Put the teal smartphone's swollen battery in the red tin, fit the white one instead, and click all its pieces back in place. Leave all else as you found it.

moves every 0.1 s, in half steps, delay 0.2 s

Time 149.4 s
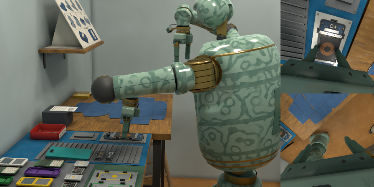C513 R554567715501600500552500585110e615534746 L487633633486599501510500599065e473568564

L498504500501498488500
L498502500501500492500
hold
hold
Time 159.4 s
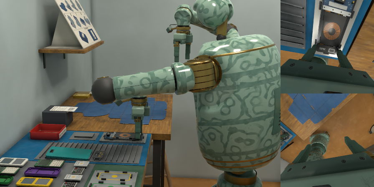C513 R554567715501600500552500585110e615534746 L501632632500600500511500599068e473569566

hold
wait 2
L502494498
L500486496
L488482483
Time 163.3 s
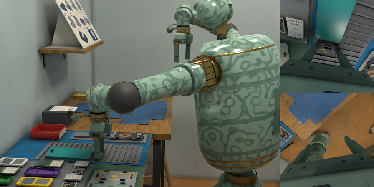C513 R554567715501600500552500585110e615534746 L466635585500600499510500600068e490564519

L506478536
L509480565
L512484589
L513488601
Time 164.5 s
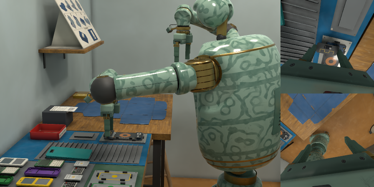C513 R554567715501600500552500585110e615534746 L471629629500600499510501600068e473567558

hold
L500500500
hold
hold
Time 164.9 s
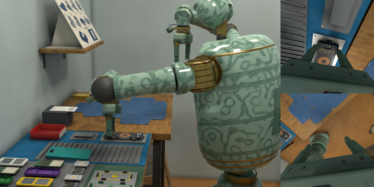C513 R554567715501600500552500585110e615534746 L472631635500600500510500600068e473568563

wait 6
L500502500493500489500
L500502502488500479500
L500502502490500485500
L500502500495500494500
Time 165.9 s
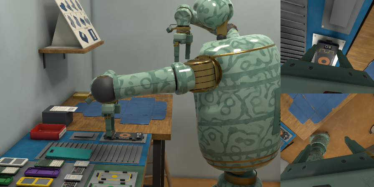C513 R554567715501600500552500585110e615534746 L472631635506600497510503599068e473568564

L502502496
L504502496502500500500
L504504496505500508500
L504506498510500515500
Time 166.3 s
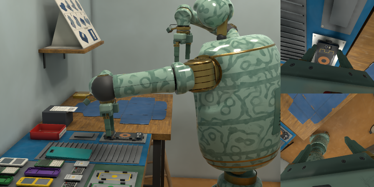C513 R554567715501600500552500585110e615534746 L472631635510599493510506599068e473568567

L502510500510500515500
L500514500507500509500
L500518500
L500522498
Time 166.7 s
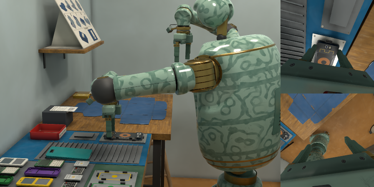C513 R554567715501600500552500585110e615534746 L472632635500600500510500599068e473569564

L500522498
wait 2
L500508500
L500498500
L500496500
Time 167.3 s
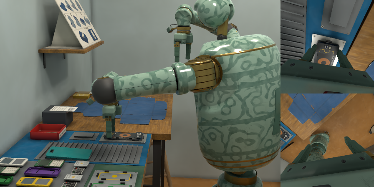C513 R554567715501600500552500585110e615534746 L472632635500600500510500599068e473569563

hold
hold
hold
L500498500500500500510
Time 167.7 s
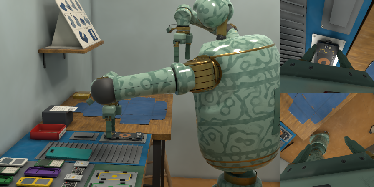C513 R554567715501600500552500585110e615534746 L472632635500600500510500599068e473569563

L500498500500500500508
hold
L502500500
hold
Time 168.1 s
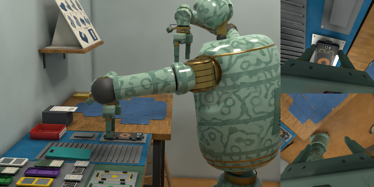C513 R554567715501600500552500585110e615534746 L472632635500600500510500599076e473569563

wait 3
L500492498
L500484496
L493482487
L481486472
L466490449
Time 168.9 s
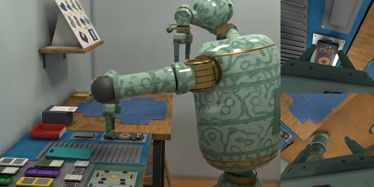C513 R554567715501600500552500585110e615534746 L472630634500600500510500599076e473568563

L454492433500500500509
L447494423
L447496423
L447500423
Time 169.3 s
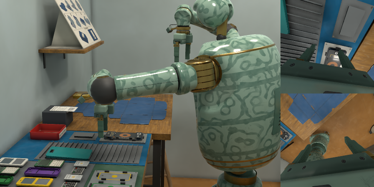C513 R554567715501600500552500585110e615534746 L464628623500600500510500599085e474566553

L447500423
L447500421
L447502421
L447506423
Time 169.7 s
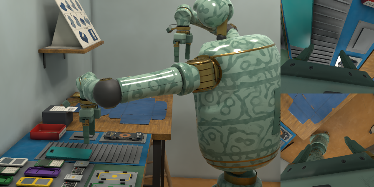C513 R554567715501600500552500585110e615534746 L452628606500600500510500599085e477566541

L450506427
L461508440
L471508457
L483506476
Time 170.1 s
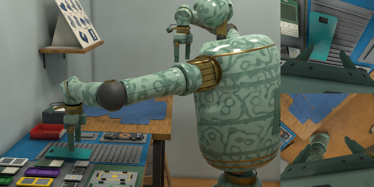C513 R554567715501600500552500585110e615534746 L441630590501600500510500599085e481566532

L495506490
hold
hold
hold
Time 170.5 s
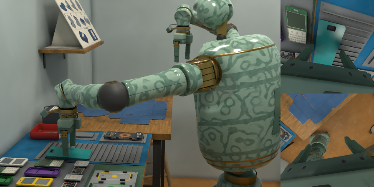C513 R554567715501600500552500585110e615534746 L438631586501600500510500599085e482566530

hold
L498506498500496502500
L496514498500494502500
L498514498500496500500
L500508500
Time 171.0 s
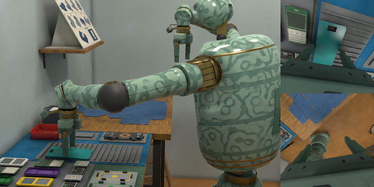C513 R554567715501600500552500585110e615534746 L438632586500600500508500600085e482566530

hold
L502500500
L502500500500500500482
hold
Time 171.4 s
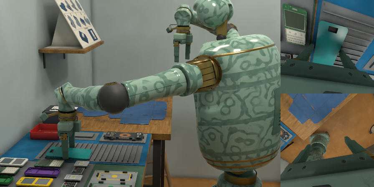C513 R554567715501600500552500585110e615534746 L437634586500600500507500600085e482567530

hold
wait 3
L500492500
L502486502
L513480513
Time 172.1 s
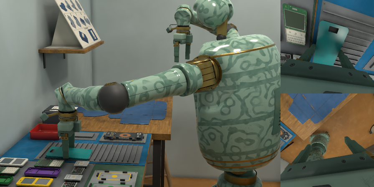C513 R554567715501600500552500585110e615534746 L438634586500600500507500600075e482567530

L529480527
L552482549
L566486565
L574488572500502500500
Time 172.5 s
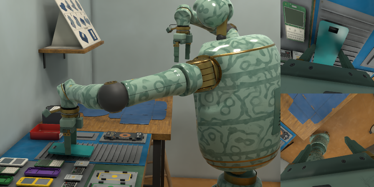C513 R554567715501600500552500585110e615534746 L440631588500600500507500600075e482566530

L577490574
L579494576
L577496576502502498500
L577498576
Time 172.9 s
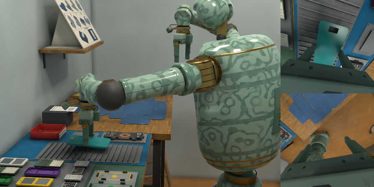C513 R554567715501600500552500585110e615534746 L455628603499600500508500600075e480566536

L577500574
L577502574
L572504573500502500500
L559506558
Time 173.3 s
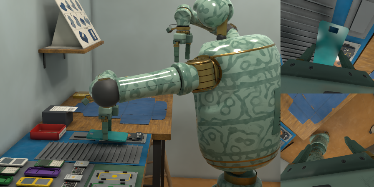C513 R554567715501600500552500585110e615534746 L472628620500600500509500600075e475567548

L543508542
L525508523
L511506509
hold
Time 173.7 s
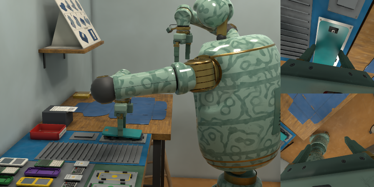C513 R554567715501600500552500585110e615534746 L485629632499600500510500600075e473568562

hold
hold
L498504498
L498510498
L500510498
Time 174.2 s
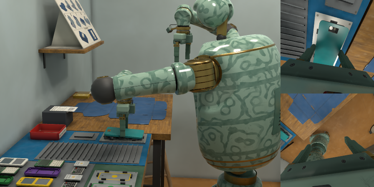C513 R554567715501600500552500585110e615534746 L486630634500600500510500600075e473568563

L500510500500500500500
L500512500
L500518500
L502522500
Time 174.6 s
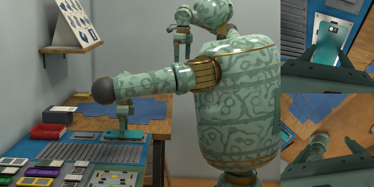C513 R554567715501600500552500585110e615534746 L486632633500600499510501600075e473569563

L502522500
L502520498
hold
hold
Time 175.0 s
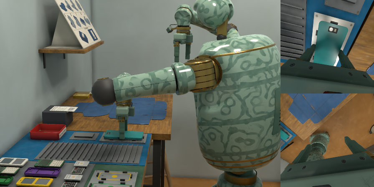C513 R554567715501600500552500585110e615534746 L485633634500600499510501599075e473570563

hold
L502508498
L504498498
L504496498
hold
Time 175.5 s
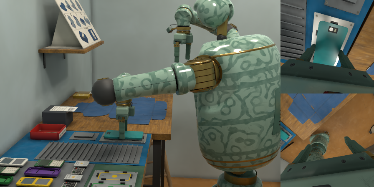C513 R554567715501600500552500585110e615534746 L485633634500600499510501600075e473570563

hold
hold
L502488498
L502480498
L502484500
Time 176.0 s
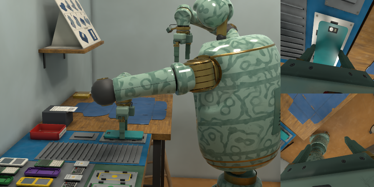C513 R554567715501600500552500585110e615534746 L486633633500600500510500600075e473570563

hold
L500500500
hold
hold
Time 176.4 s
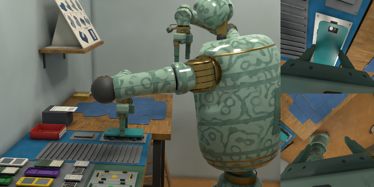C513 R554567715501600500552500585110e615534746 L486630633500600500510500600075e473568563

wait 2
L500506500
L498512500
L498512500
L500510500
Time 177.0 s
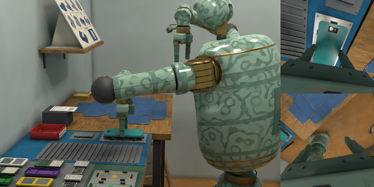C513 R554567715501600500552500585110e615534746 L486631633500600500510500600075e473568563

L502508500
L502506500
L500506500
hold
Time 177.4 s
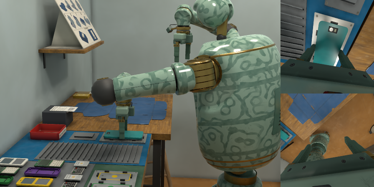C513 R554567715501600500552500585110e615534746 L485633634500600500510500600075e473570563

hold
L502502500500500500510
L502498500500500500506
L500492500
L500484500
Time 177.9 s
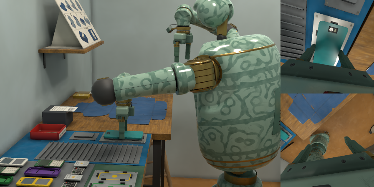C513 R554567715501600500552500585110e615534746 L485633634500600499510501600081e473570563

L504484500
L504486500502500500460
L504494498502500500460
L502500498500502500489
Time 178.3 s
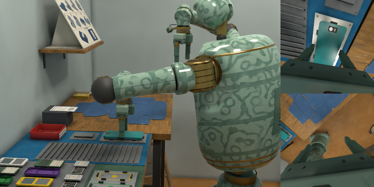C513 R554567715501600500552500585110e615534746 L485631634500600499510501600081e473568563

L502508500
L500514500500500500500
L500520500
L500524498
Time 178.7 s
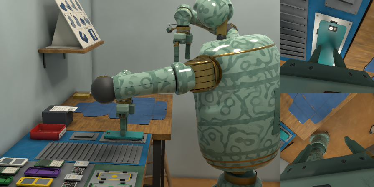C513 R554567715501600500552500585110e615534746 L486631634500600500510500599040e473568563

L500526498
hold
hold
hold
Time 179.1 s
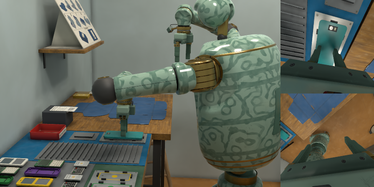C513 R554567715500600500552500585110e615534746 L486632633500600500510500599040e473569563

L500506500
L500490500
L500474498
L502458496502500500540
L501442488500500500540
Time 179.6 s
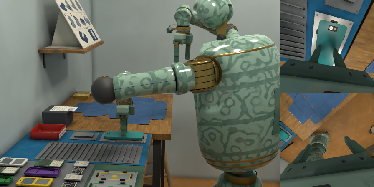C513 R553567715501600500552500585110e615534746 L486631634500600499510501599040e473568563

L498430482500500500540
L498434482500500500520
L500446482
L501466488
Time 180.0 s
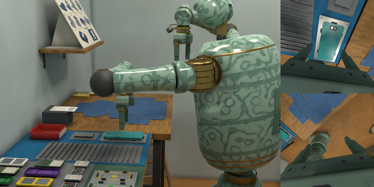C513 R554567715501600500552500585110e615534746 L486619631500600500510500599098e472561560

L499480492
hold
hold
hold
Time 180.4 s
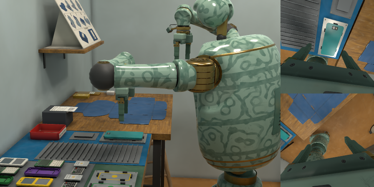C513 R554567715501600500552500585110e615534746 L486612629500600500510500599100e473555558

hold
hold
hold
hold
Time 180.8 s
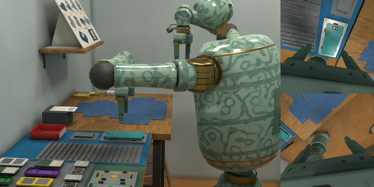C513 R554567715501600500552500585110e615534746 L485611629500600500510500599100e473555557

hold
hold
hold
hold
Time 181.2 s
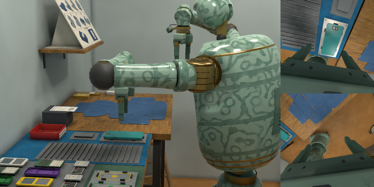C513 R554567715501600500552500585110e615534746 L485611629500600500510500600100e473555557

done
